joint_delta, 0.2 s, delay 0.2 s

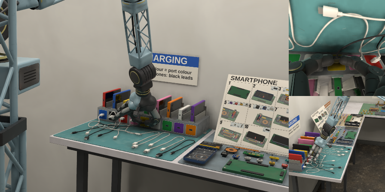R joints 41 61 12 97 -86 -7 -27, 764 -362 27, 49 1 -87, 20 97 12, 10, tips 0 -18 157, 30 126 155, 0 15 160, -30 126 155. Torso joints 645. Camera -938 -542 495, 97 10 -20, 12 -99 5

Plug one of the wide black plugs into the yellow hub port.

R498503500492465501538490t500508496i500500500m500485493r500498503
